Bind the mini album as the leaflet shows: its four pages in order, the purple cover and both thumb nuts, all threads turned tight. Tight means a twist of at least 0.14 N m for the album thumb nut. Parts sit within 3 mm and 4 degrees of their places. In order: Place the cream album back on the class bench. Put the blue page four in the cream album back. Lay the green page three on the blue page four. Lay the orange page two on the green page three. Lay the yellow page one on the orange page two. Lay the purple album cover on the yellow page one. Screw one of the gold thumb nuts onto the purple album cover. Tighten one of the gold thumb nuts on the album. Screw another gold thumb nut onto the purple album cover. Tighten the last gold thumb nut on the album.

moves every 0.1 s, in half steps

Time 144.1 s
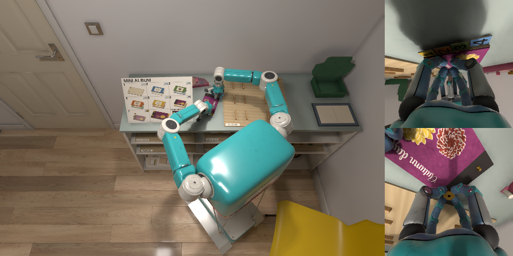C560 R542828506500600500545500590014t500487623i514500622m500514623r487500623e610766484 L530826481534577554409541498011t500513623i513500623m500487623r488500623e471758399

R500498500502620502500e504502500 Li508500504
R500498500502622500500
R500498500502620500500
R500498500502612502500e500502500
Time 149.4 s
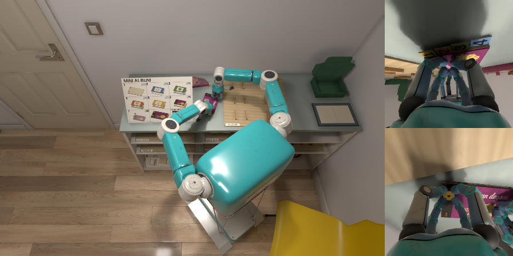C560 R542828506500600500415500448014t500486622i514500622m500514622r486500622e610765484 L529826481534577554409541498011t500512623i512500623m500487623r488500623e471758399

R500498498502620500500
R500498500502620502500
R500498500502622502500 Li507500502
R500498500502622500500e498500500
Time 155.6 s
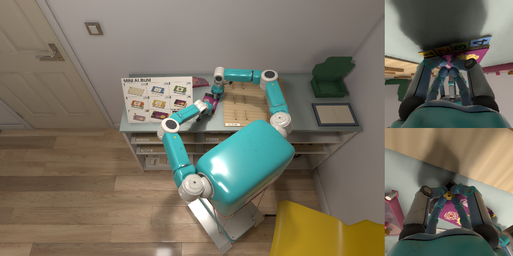C560 R542828506500600500456500410014t500487622i514500622m500514623r487500623e611764484 L529826481534577554409541498011t500512623i513500623m500487623r488500623e471758399

R500498498502620502500e502500500
R500498498500620500500 Lt500503501
R498498498500622500500 Li507500503
R498498498502620500500
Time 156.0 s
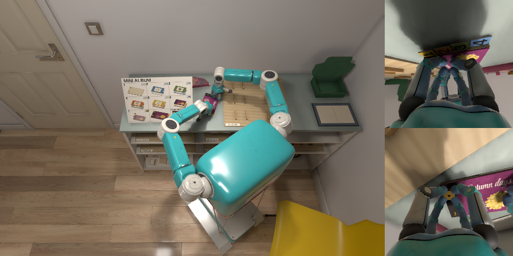C560 R542828506500600500400500490014t500487623i514500622m500514623r487500623e611765484 L529826481534577554409541498011t500512623i513500623m500487623r488500623e471758399

R498498498502620500500e498500500
R500498500502620502500
R500498500502620502500
R500498500502620500500
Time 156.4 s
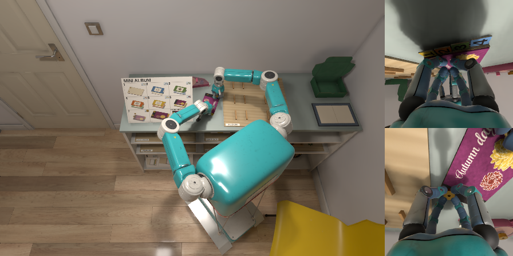C560 R542828506500600500423500563014t500487622i514500622m500514623r487500623e611766484 L529826481534577554409541498011t500513623i513500623m500487623r488500623e471758399

R498498500502622500500e496500500
R500498500502622502500
R500498500502620502500
R500498500502620502500
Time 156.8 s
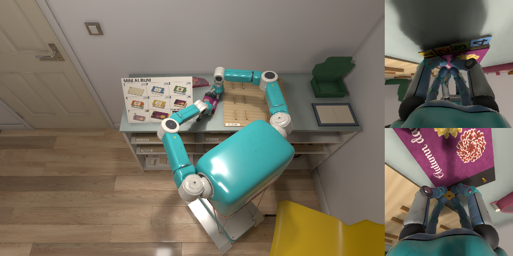C560 R542828505500600500512500599014t500487622i514500622m500514623r487500623e611766484 L529826481534577554409541498011t500513623i513500623m500487623r488500623e471758399

R500498500502622500500
R500498500502622500500e496498500
R500498500502622502500
R500498500502622502500
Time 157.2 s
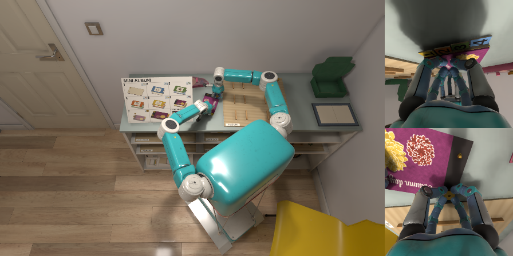C560 R541828505500600500585500553014t500487622i514500622m500514623r487500623e611767484 L529826481534577554409541498011t500513623i513500623m500487623r488500623e471758399

R500498500502616500500
R500498500500572500500 Li507500504
R502498500500526500500
hold
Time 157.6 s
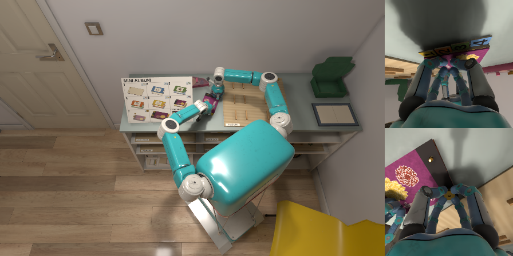C560 R541828505500600500600500502014t500487622i514500622m500514623r487500623e611768484 L529826481534577554409541498011t500513623i512500623m500487623r488500623e471758399

hold
Rt500518488i474500482m499473481r527500481 Li508500503
R500496500t500507496i490500495m500490495r510500495
Rt500499500i501500500m500501500r499500500
R500494500t500498500i502500500m500502500r498500500
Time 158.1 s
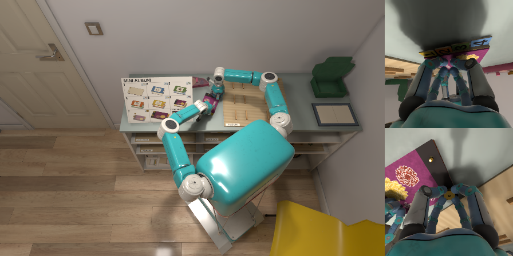C560 R542828505500600500600500502018t500486623i516500623m500517623r485500623e611768484 L529826481534577554409541498011t500513623i512500624m500487623r488500623e471758398

Rt500497500i503500500m500502500r498500500
R500496500t500496500i503500500m500503500r497500500 Li509500502
Rt500488500i511500500m500511499r488500499
hold
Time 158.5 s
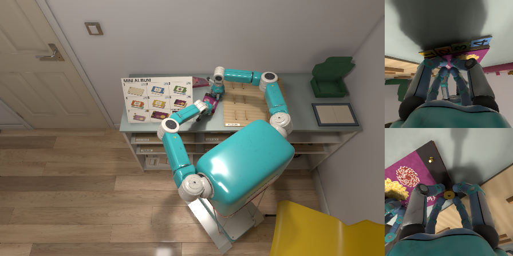C560 R541827506500600500600500501026t500481623i519500623m500520623r481500623e611768484 L529826481534577554409541498011t500513623i512500623m500487623r488500623e471758399

Rm500508500r491500500
hold
Rt500500501i499500500m500500501r501500500
R502490500t500507498i489500497m500490497r510500497
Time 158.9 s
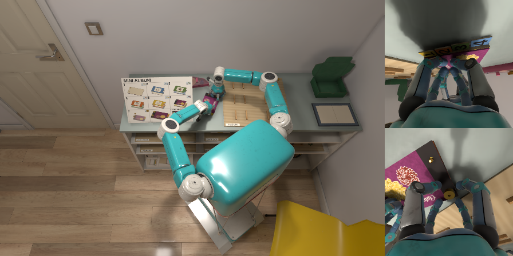C560 R541827506500600500600500501041t500473623i526500623m500527623r473500623e611768484 L529826481533577554409541498011t500512623i513500623m500487623r488500623e471758399

R508482501500496500500t500502500i498500500m500497500r503500500
R527476508500482500500t500509497i488500496m500487495r513500496
R549472516500464500500t500498501i504500501m500503501r497500501
R576474527498446500500
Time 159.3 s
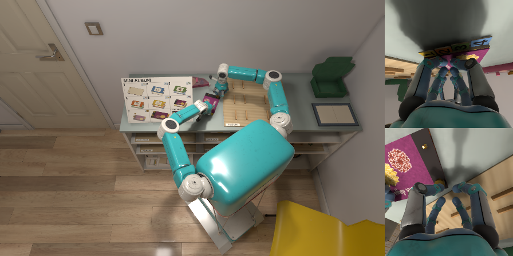C560 R549822508500600500598500520029t500478622i520500621m500520621r480500621e616765484 L529826481534577554409541498011t500512623i513500623m500487623r488500623e471758399

R595480533498432500500e574474495 Lt500503502
R603484537498424500500
R605488536498422500500
R607492538498422500500 Li508500504
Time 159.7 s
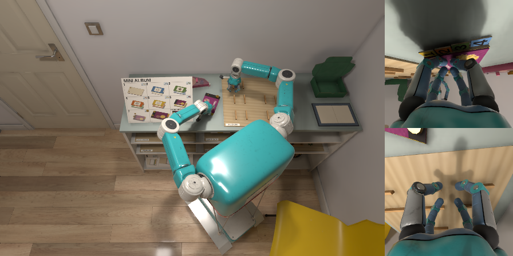C560 R571820517500600500572500569037t500475623i525500623m500525623r475500623e633760482 L529826481533577554409541498011t500512623i513500623m500487623r488500623e471758399

R607496538500420500500
R605498536500420500500
R607498536498420500500 Lt500503501
R607496538498420498500
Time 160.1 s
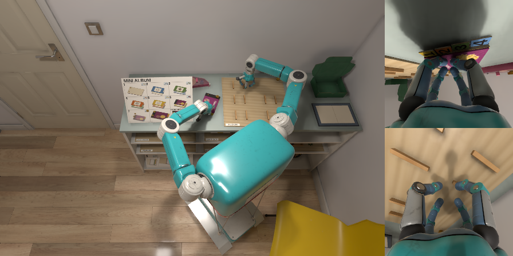C560 R594820525500600500522500598037t500475623i525500623m500525623r475500623e646757477 L529826481533577554409541498011t500512623i513500623m500487623r488500623e471758399

R607496538498422500500
R607498538500420500500
R605498536500420500500e527486482
R605498538498420500500 Li509500503
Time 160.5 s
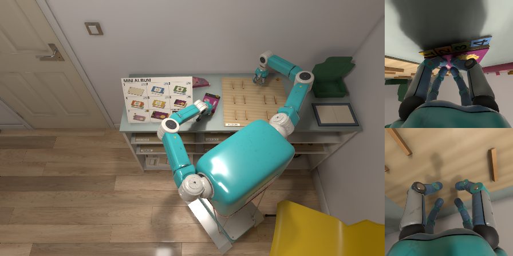C560 R617820534500600500464500593037t500475623i525500623m500525623r475500623e654755472 L529826481533577554409541498011t500513623i513500624m500487623r488500623e471758398

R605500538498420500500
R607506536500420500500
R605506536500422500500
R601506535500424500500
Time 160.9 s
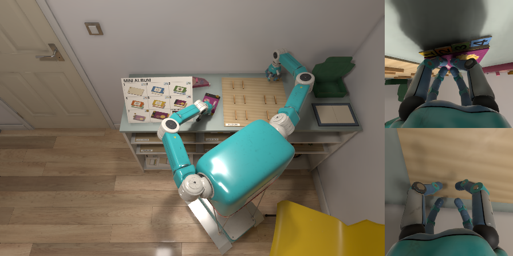C560 R640821542499600499419500558037t500475623i525500623m500525623r475500623e655756471 L529826481533577554409541498011t500513623i513500623m500487623r488500623e471758398

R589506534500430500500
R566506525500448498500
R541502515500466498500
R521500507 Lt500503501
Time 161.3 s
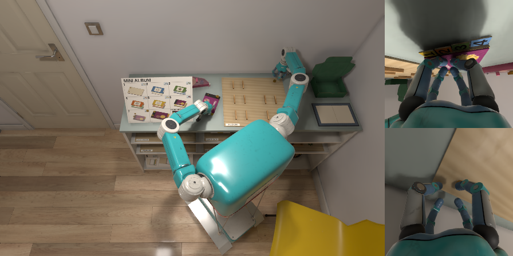C560 R653822547500600500404500528037t500475623i525500623m500525623r475500623e650761475 L529826481533577554409541498011t500513623i513500623m500487623r488500623e471758398

R508498501502496500500 Li509500502
hold
hold
R496498496500488500500
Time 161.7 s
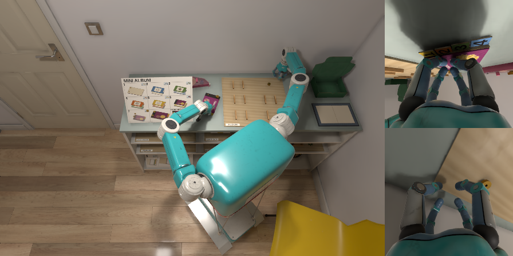C560 R653822547500600500403500526037t500475623i525500623m500525623r475500623e650761474 L529826481533577554409541498011t500513623i513500622m500487623r488500623e471758399

R491498493500472500500 Li508500503
R483498487500452500500
R475498484498434500500 Li508500504
R470498480498422500500e519484489
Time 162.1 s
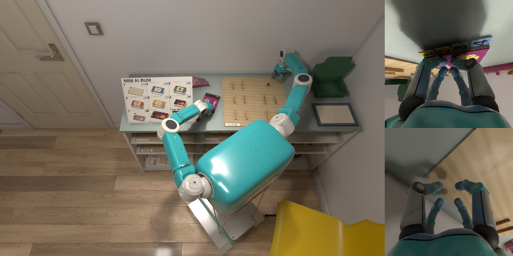C560 R650823544500600500400500493037t500475623i525500623m500525623r475500623e654759472 L529826481533577554409541498011t500513623i513500623m500487623r488500623e471758399

R470496480500418500500
R468496478500414500500
R468498478498414500500
R470498480498418500500
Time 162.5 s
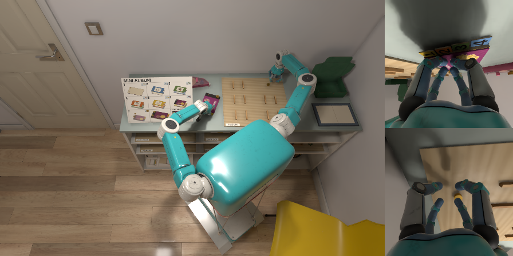C560 R642822539501600500429500429037t500475623i525500623m500525623r475500623e658756470 L529826481533577554409541498012t500513623i513500623m500487623r488500623e471758399

R473498482498426502500
R481498485500444502500 Lt500502501
R487498491500464500500
R494498496500484500500 Li508500504
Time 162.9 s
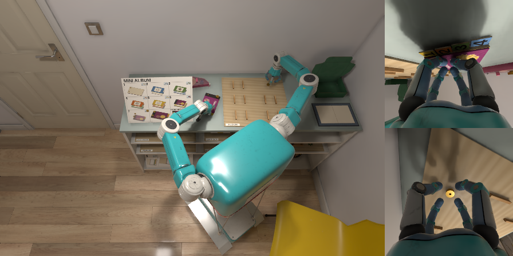C560 R638822537500600500460500409037t500475623i525500623m500525623r475500623e660755468 L529826481533577554409541498012t500513623i513500623m500487623r488500623e471758398

hold
hold
R498502496 Li508500503
R492506495
R485512493
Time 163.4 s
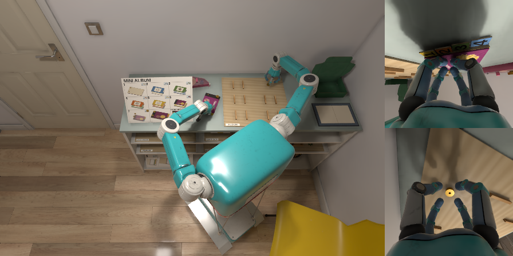C560 R637823536500600500460500408037t500475623i525500623m500525623r475500623e660755468 L529826481534577554409541498012t500513623i512500624m500487623r488500623e471758398

R483518491
R487522493
R492524495
R496518498
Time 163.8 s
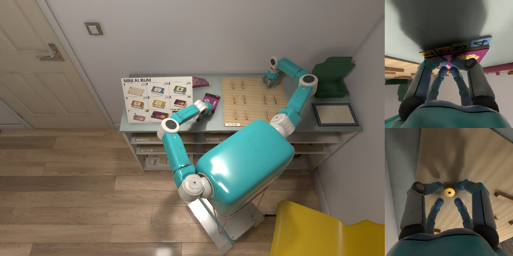C560 R634828534500600500460500409037t500475623i525500623m500525623r475500623e660757468 L529826481534577554409541498012t500513623i512500624m500487623r488500623e471758398

R500510500
R502504500
Lt500501501
Li508500502
